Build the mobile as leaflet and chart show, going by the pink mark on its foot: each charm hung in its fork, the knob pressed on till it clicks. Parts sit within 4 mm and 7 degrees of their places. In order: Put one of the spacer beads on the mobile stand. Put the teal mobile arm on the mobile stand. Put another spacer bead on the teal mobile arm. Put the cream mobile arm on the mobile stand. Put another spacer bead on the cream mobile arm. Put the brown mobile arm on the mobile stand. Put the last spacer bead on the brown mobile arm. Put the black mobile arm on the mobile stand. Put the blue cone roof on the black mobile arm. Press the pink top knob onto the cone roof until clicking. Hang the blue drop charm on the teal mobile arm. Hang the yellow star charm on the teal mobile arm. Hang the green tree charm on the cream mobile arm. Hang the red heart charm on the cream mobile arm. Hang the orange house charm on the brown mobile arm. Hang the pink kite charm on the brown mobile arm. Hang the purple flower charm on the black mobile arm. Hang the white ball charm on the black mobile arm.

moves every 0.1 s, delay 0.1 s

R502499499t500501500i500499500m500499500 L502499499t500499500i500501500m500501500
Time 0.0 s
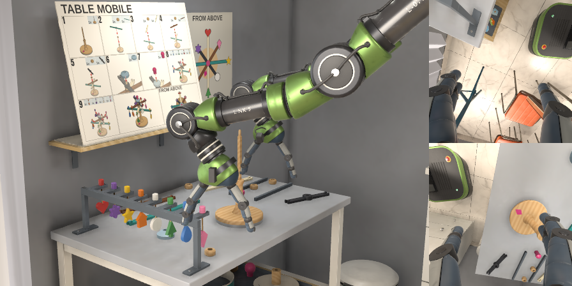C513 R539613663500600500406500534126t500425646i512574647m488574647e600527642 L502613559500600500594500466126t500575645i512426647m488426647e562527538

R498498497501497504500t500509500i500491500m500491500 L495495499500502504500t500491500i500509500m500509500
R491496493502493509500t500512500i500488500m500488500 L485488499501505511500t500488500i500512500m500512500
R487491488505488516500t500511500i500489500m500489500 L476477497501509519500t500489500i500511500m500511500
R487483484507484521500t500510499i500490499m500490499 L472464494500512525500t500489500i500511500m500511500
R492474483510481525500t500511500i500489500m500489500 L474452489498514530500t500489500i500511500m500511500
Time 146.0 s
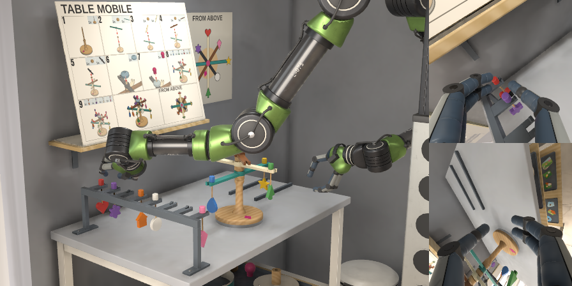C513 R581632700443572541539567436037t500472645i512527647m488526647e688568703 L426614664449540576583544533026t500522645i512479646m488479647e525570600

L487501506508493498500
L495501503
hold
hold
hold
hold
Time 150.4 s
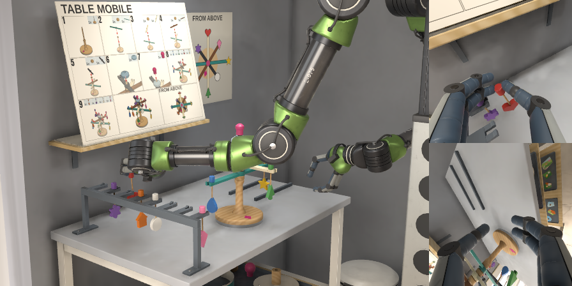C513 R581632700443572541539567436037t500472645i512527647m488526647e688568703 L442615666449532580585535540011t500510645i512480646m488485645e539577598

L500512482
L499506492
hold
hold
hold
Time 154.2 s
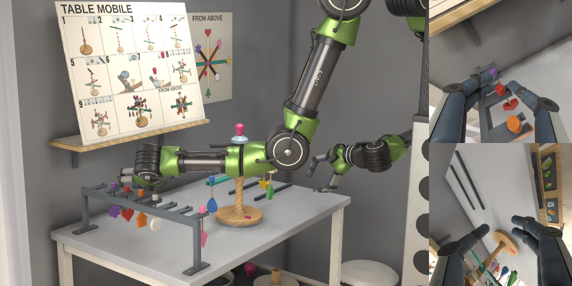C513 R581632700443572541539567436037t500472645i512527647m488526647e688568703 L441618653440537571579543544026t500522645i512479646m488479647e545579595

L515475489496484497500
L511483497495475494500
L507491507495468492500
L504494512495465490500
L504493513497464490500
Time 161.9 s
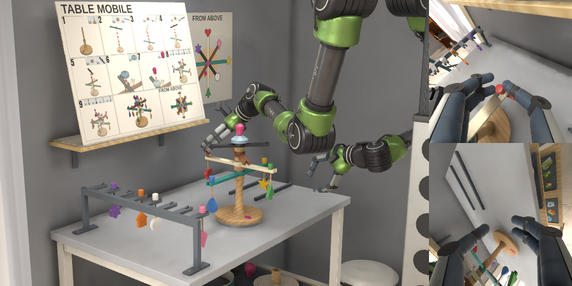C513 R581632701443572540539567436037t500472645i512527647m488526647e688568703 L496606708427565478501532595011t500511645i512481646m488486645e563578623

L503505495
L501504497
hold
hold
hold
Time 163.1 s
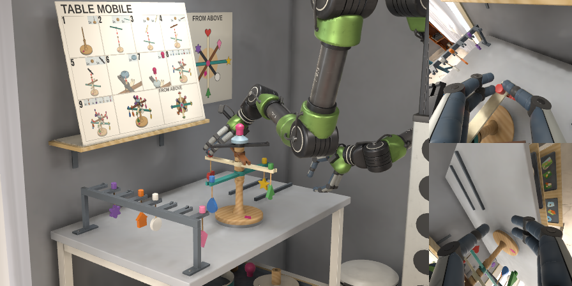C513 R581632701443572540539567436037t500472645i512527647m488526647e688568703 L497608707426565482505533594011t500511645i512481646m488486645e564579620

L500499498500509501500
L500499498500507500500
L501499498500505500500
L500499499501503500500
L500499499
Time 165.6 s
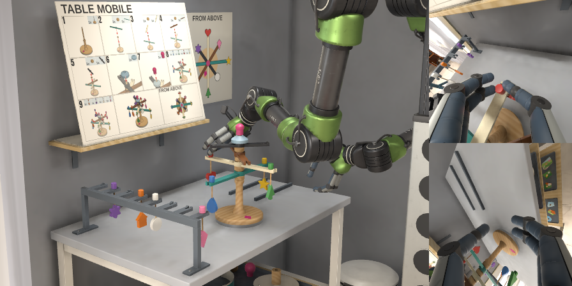C513 R581632701443572540539567436037t500472645i512527647m488526647e688568703 L498608707423563495524537590011t500511645i512481646m488486645e565581614

Lt500498499m500503499
Lt500501500i500499500m500499500
Lt500502500i500497500m500498500
Lt500503500i500496500m500497500
Lt500504500i500495500m500496500
Lt500508500i500497500m500495501
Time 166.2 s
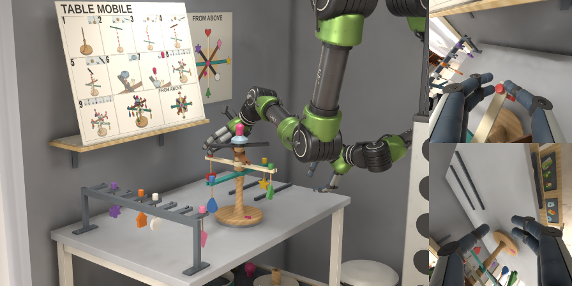C513 R581632701443572540539567436037t500472645i512527647m488526647e688568703 L498608707423564495524537590016t500514645i512478646m488484645e565581614

Li500501500m500497501
Li500503500
hold
L500497499m500499500
L503489499
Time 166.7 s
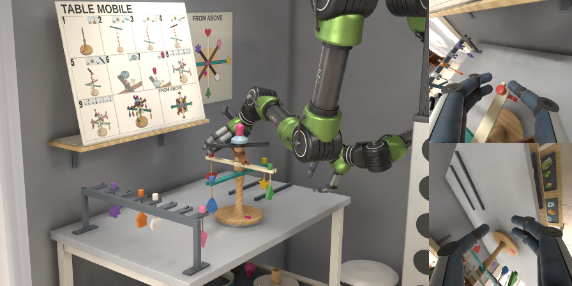C513 R581632701443572540539567436037t500472645i512527647m488526647e688568703 L498608707423564495524537590026t500522645i512478646m488480646e565581614

L504480498
L498474494500495498500
L487473489499489495500
L468478479499482489500
L453484469500477485500
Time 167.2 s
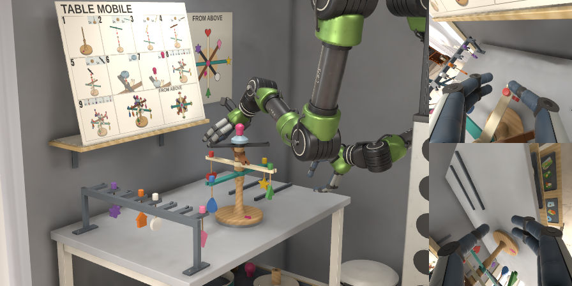C513 R581632700443572540539567436037t500472645i512527647m488526647e688568703 L496599705426566489519537591026t500522645i512479646m488479646e562579619

L445490459502474482500
L445495452505474480500
L449499446508475479500
L454502442511475480500
L458505439514475481500
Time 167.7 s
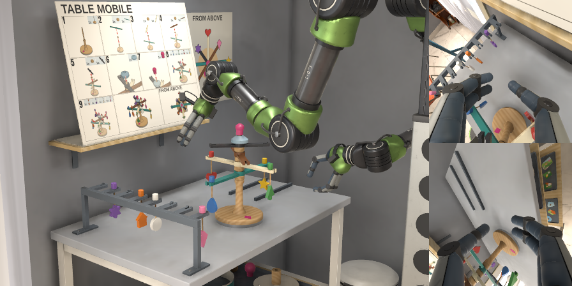C513 R581632701443572540539567436037t500472645i512527647m488526647e688568703 L473597685457585471493529595026t500522645i512479646m488479646e548575621

L461508438516475483500
L462512437518475484500
L464516437519474486500
L466519439520473489500
L470522445518474491500
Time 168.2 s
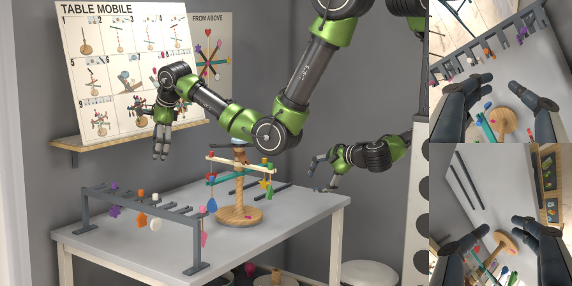C513 R581632700443572540539567436037t500472645i512527647m488526647e688568703 L456602658491598485460510591026t500522645i512479646m488479646e539575609

L478525460513481494500
L487525476508488497500
L495517490
L499508497
hold
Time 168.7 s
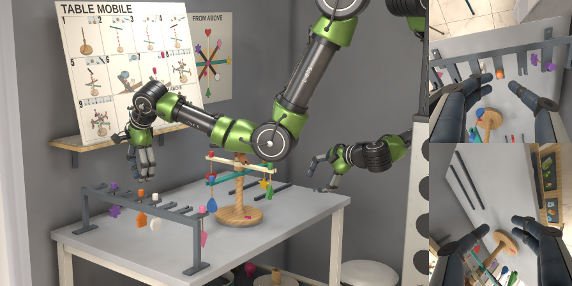C513 R581632700443572541539567436037t500472645i512527647m488526647e688568703 L449612645500600500441500580026t500522645i512479646m488479646e539576603

hold
L501499499
hold
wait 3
L501499501
hold
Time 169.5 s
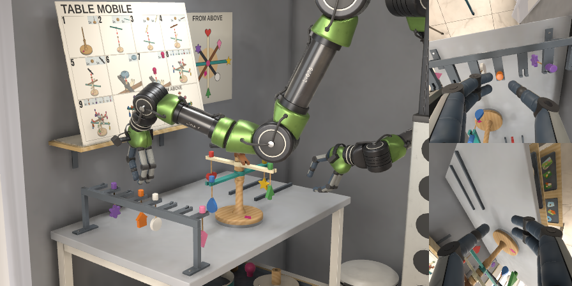C513 R581632700443572541539567436037t500472645i512527647m488526647e688568703 L449612645500600500441500581026t500522645i512479646m488479646e539576603

hold
hold
L501509500t500499500
L501519500i500501500m500501500
L501524500
L501522500
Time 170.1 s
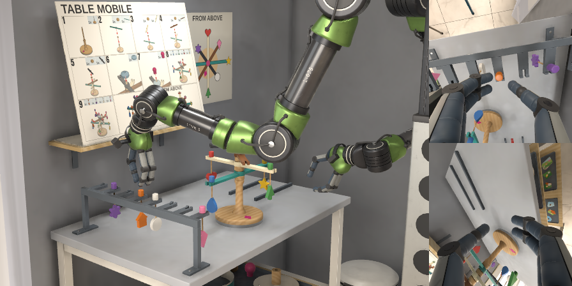C513 R581632700443572541539567436037t500472645i512527647m488526647e688568703 L449615646500600500441500580025t500521645i512479646m488479646e539577603

L501514500500499500500t500501500
hold
hold
hold
Lt500496500i500503500m500503500
Lt500495500i500504500m500504500
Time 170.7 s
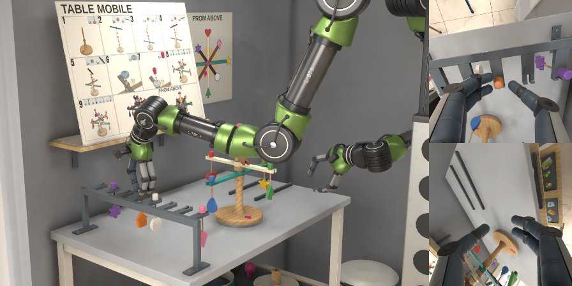C513 R581632700443572541539567436037t500472645i512527647m488526647e688568703 L449621646500600500440500580025t500522645i512480646m488480646e540577603

Lt500495500m500504500
Lt500495500i500504500m500504500
Lt500495500i500504500m500504500
Lt500495500m500504500
Lt500495500i500504500m500504500
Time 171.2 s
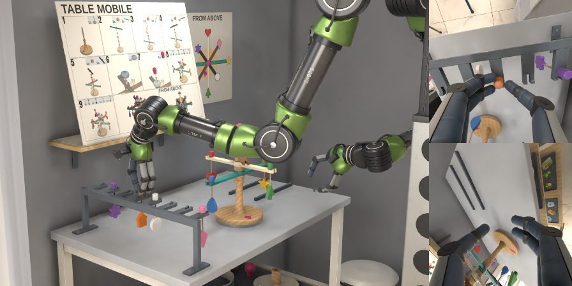C513 R581632700443572541539567436037t500472645i512527647m488526647e688568703 L449621646500600500440500580013t500515645i512485646m488485646e540577603

Lt500495500i500504500m500504500
Lt500500499i500499500m500505500
Lt500497498i500501499m500502499
Lt500494497i500504498m500503498
Lt500492497i500506498m500503498
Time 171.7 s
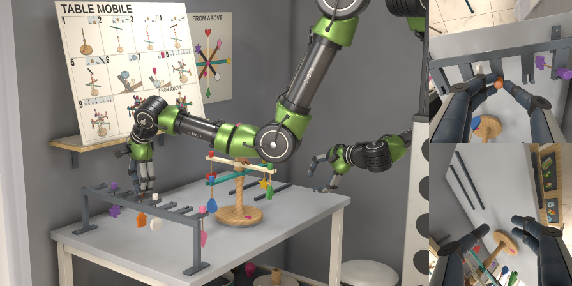C513 R581632700443572541539567436037t500472645i512527647m488526647e688568703 L449621646500600500440500580008t500512645i512486646m488489647e540577603

Lt500494498i500504499
L503497502
L506494506i500505498
L511494512
L515495515500501500500m500504498
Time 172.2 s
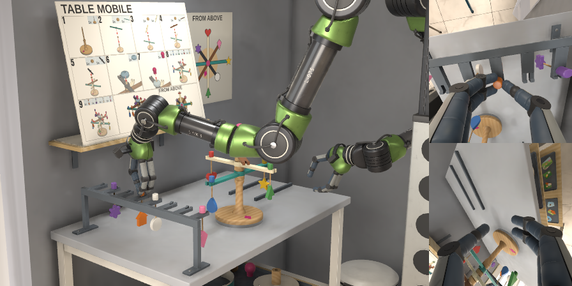C513 R581632700443572541539567436037t500472645i512527647m488526647e688568703 L449620647500600500440500580006t500510645i512486646m488488646e541577603

L525493514500503500500
L535488511499507499500
L549482505498512499500
L559476499497517498500t500494498i500506498m500504499
L566473495496520498500t500493497m500505498
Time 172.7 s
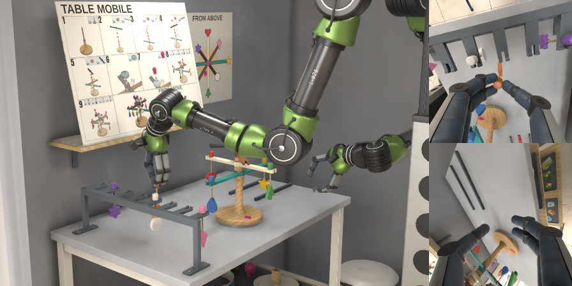C513 R581632700443572541539567436037t500472645i512527647m488526647e688568703 L464615652500600498448502586006t500510645i512487646m488488646e551581602

L568472495496523498500
L568472496497524498500
L569473498499525498500i500507498
L569474501501525498500
L570476504502525498500
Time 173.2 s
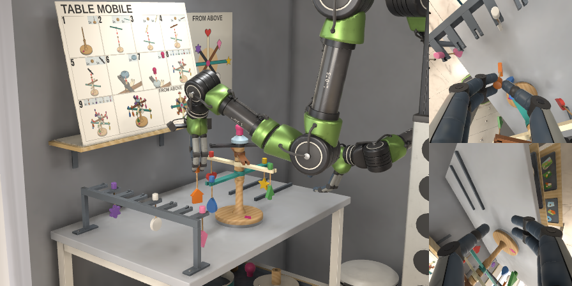C513 R581632700443572540539567436037t500472645i512527647m488526647e688568703 L491604651500600494477506597005t500510645i512487646m488488646e563583597

L568480508503524498500
L564486512504522498500
L547497515504517499500
L529506516503511499500
L513508512
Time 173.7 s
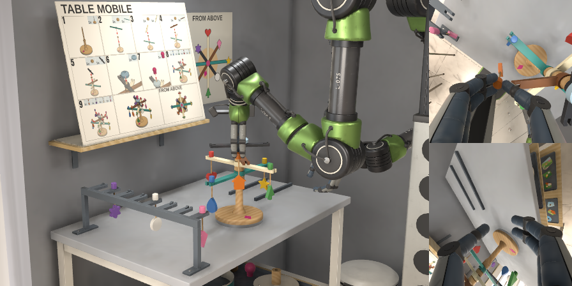C513 R581632700443572541539567436037t500472645i512527647m488526647e688568703 L519597655499600498512502599005t500510645i512487646m488488646e575584590

hold
L501501502501500499500
L500500500
hold
hold
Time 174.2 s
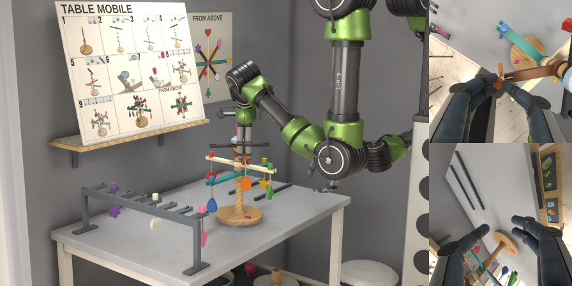C513 R581632700443572541539567436037t500472645i512527647m488526647e688568703 L523599658500600500516500599005t500510645i512487646m488488646e576584589

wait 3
L499500499
Lt500494498i500507497
hold
hold
L502500498498499501500
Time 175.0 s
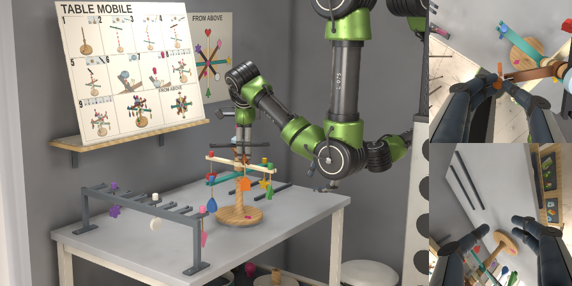C513 R581632700443572541539567436037t500472645i512527647m488526647e688568703 L522599658500600500516500599005t500510645i512487646m488489646e576584589

L504501498496497502500
L505502499495496503500
L505502501495496503500t500495498i500506498m500504499
L503502502t500497499i500505498m500503499
L501501504
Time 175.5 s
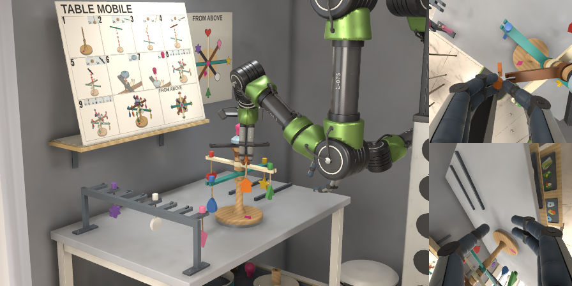C513 R581632700443572541539567436037t500472645i512527647m488526647e688568703 L524600658497600494511507599006t500511645i512487646m488488646e576584589

L500501506t500496499
L499500507
L499500509
L499500510
L498501511
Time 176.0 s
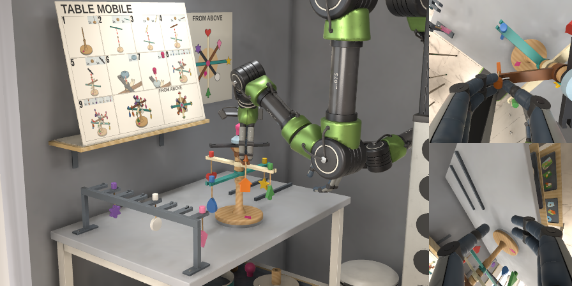C513 R581632700443572541539567436037t500472645i512527647m488526647e688568703 L523600661497600493511507599006t500511645i512488646m488489646e574584590

L498501510
L498502507
L498504503
hold
hold
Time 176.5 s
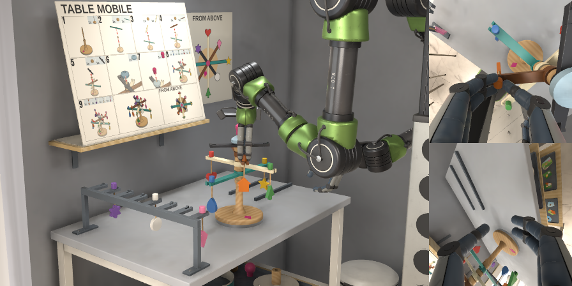C513 R581632700443572541539567436037t500472645i512527647m488526647e688568703 L522602665497600493511507599006t500511645i512488646m488489646e572584593

hold
L501499499500498500500
L500499500500496500500
L500499500500495500500
L500499499501495501500
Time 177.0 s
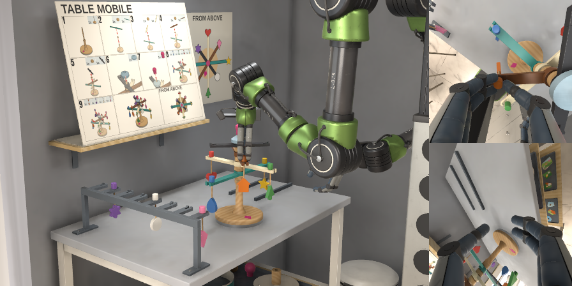C513 R581632700443572541539567436037t500472645i512527647m488526647e688568703 L522601665497600493508507599006t500511645i512488646m488489646e572584593

hold
L501500499500498500500
L501500499
hold
hold
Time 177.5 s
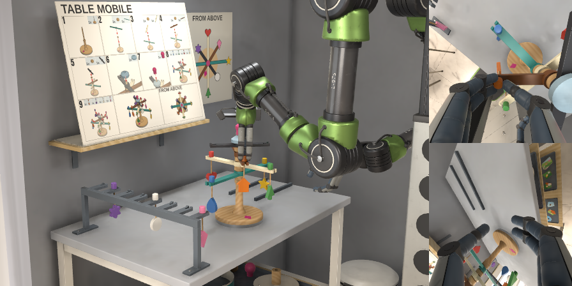C513 R581632700443572541539567436037t500472645i512527647m488526647e688568703 L522601665497600493504507600006t500511645i512488646m488489646e573584592

Lt500498499i500502499m500501500
Lt500501500i500501500m500501500
Lt500502500i500499500m500498500
Lt500503500i500497500m500497500
Lt500504500i500496500m500495500
Lt500509500i500491500m500491500
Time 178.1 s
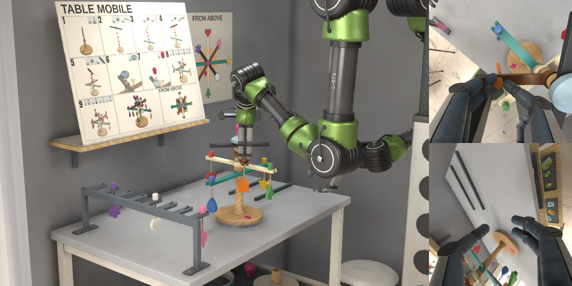C513 R581632700443572541539567436037t500472645i512527647m488526647e688568703 L522601665497600493504507600010t500513646i512486646m488487646e573584592

Lt500509500
Li500495501
hold
hold
L500494499
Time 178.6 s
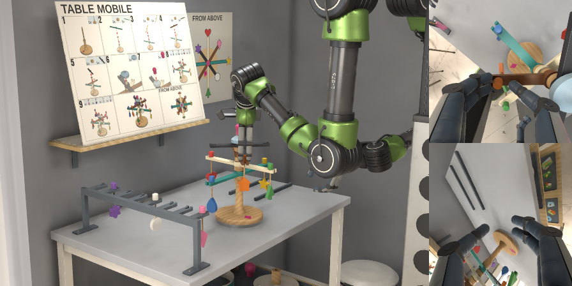C513 R581632700443572541539567436037t500472645i512527647m488526647e688568703 L522601665497600493504507600028t500523646i512478647m488478646e573584592

L500483499
L496475493500498500500
L489475482501494500500
L480485466501488500500
L472500450501483500500
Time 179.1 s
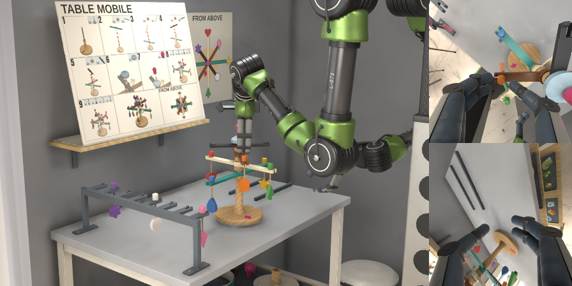C513 R581632701443572540539567436037t500472645i512527647m488526647e688568703 L521595663497600493502507600028t500523646i512478647m488478646e571584594

L468512439501479500500
L466519434502476500500
L467523433502475501500
L467525434502476501500
L468525435502477501500
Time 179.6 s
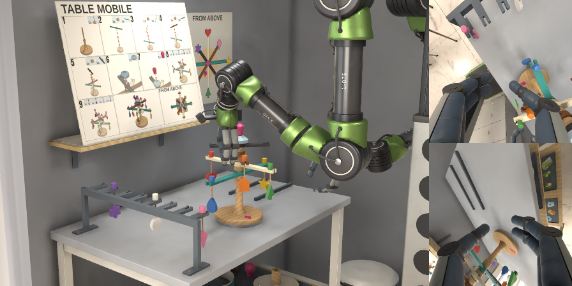C513 R581632700443572541539567436037t500472645i512527647m488526647e688568703 L507599638500600497471503596028t500523646i512478647m488478646e580584588

L467524436502478501500
L472523445501482501500
L479523460501488501500
L487519476500493501500
hold
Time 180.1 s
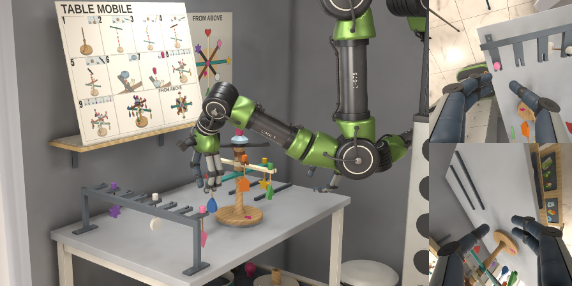C513 R581632700443572541539567436037t500472645i512527647m488526647e688568703 L494609613500600500444500583028t500523646i512478647m488478646e584583591

hold
L501501499
hold
hold
hold
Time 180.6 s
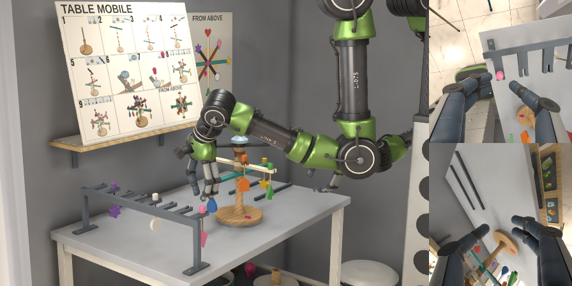C513 R581632700443572541539567436037t500472645i512527647m488526647e688568703 L492612610500600500441500581028t500523646i512478647m488478646e585583591

L500510500t500499500i500501500m500499501
L500519500t500496499i500504499m500502500
L500525500500500499500t500498500i500502500
L500522500t500497499i500503499
L500514500t500501500i500499500m500501500
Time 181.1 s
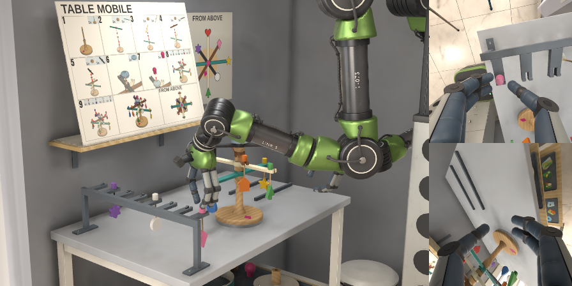C513 R581632700443572541539567436037t500472645i512527647m488526647e688568703 L492619610500600500441500581024t500521645i512480647m488479646e586583591

Li500499500
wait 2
Lt500497500i500504500m500504500
Lt500496500i500505500
Lm500504500
Lt500496500i500505500m500504500
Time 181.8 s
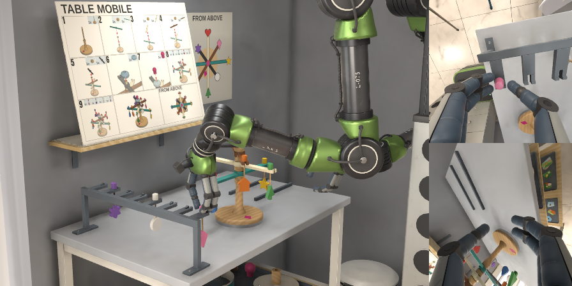C513 R581632700443572541539567436037t500472645i512527647m488526647e688568703 L492621610500600500441500581019t500519645i512483647m488483646e586583591

Lt500496500i500505500m500504500
Lt500496500i500505500m500504500
Lt500496500i500505500m500505500
Lt500496500i500505500m500505500
Lt500501500i500505500m500502500
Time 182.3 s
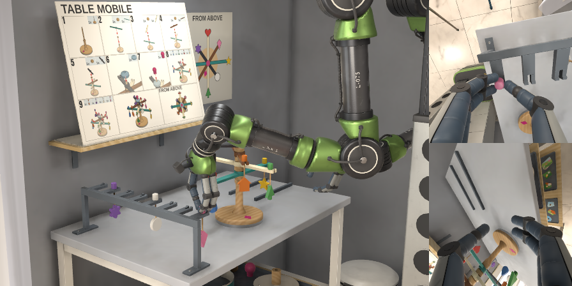C513 R581632700443572541539567436037t500472645i512527647m488526647e688568703 L492621610500600500441500581009t500514645i512489647m488487647e586583591

Lt500498499i500502499m500502499
Lt500494498i500503498m500504498
Lt500492497i500503498m500504498
L501500500t500494498m500503499
L503497503i500504498m500505498
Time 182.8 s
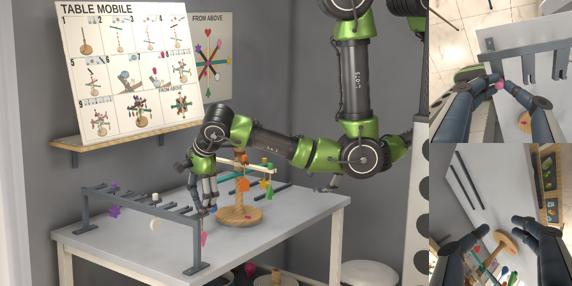C513 R581632700443572541539567436037t500472645i512527647m488526647e688568703 L492621610500600500441500581006t500513645i512490647m488489646e586583591

L506495507t500495498
L510494512
L513495516
L511491524500500502500t500494498
L506484532500501503500i500504499m500506498
